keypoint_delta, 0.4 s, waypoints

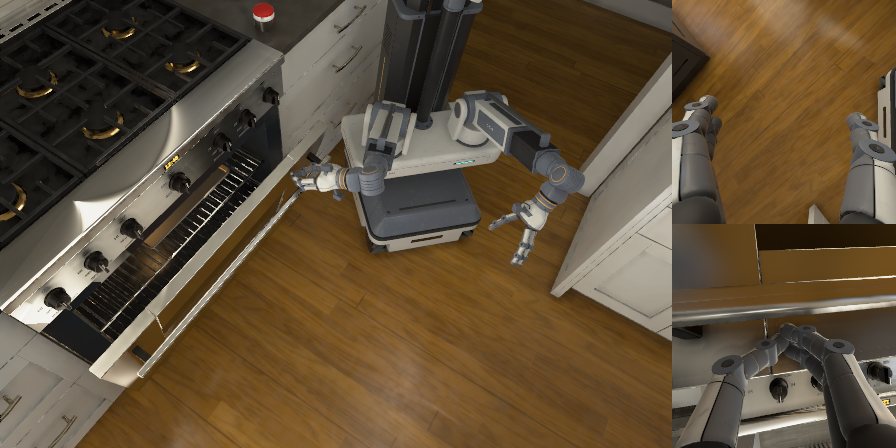R -72 1094 830, -84 41 36, -42 -6 -90, 0, tips 0 -4 145, 12 4 146, -12 7 147. L 535 1154 646, -45 82 -36, -20 29 93, 126, tips 0 75 145, 12 -74 147, -12 -74 147. Camera 1805, 3 85 52, 100 -4 0

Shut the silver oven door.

R433481536508493520501494513t500501500i500499500m500495499 L500500500
